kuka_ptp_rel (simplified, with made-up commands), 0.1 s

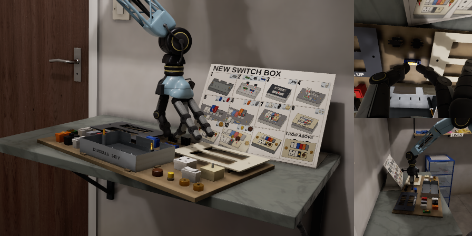R joints 15 55 -18 80 20 48 63, 773 -350 66, 0 -1 -100, -21 -98 1, 14, tips 0 -20 176, 30 124 157, 0 18 178, -30 124 157. Torso joints 528. Camera -355 -970 374, 86 46 -20, 48 -88 4

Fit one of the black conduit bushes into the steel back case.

PTP_REL {A1 -0.25, A2 -0.02, A3 -0.42, A4 -0.07, A5 0.36, A6 0.24, A7 1.30}
GRIP(18.8)
SET_thumb({thumb_x 0.0, thumb_y -4.1, thumb_z -0.1})
SET_middle({middle_x 0.0, middle_y 3.2, middle_z 0.0})
